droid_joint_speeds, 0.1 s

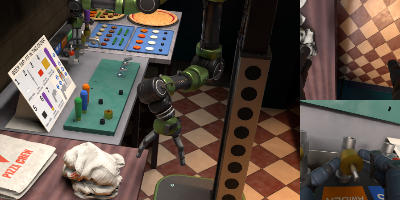R joints 2 39 52 -29 -81 -105, 698 -270 128, -4 17 -98, -26 95 18, 28, tips 0 -23 144, 12 21 146, -12 22 146. L joints 60 -13 115 -36 -110 -66, 184 516 102, 10 17 -98, -100 -1 -10, 126, tips 0 75 145, 12 -74 147, -12 -74 147. Torso joints 749. Base. Camera 107 1697 994, 9 -86 -50, -99 -14 6

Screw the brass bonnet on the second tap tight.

[0.00, 0.27, -0.50, 0.17, -0.77, 1.85, 0.90, 0.000, -0.010, 0.014, 0.000, 0.000, 0.000, 0.000, 0.000, 0.000, 0.00, 0.00, 0.00, 0.00, 0.00, 0.00, 0.00, 0.000, 0.000, 0.000, 0.000, 0.000, 0.000, 0.000, 0.000, 0.000, 0.000, 0.000, 0.000, 0.00]
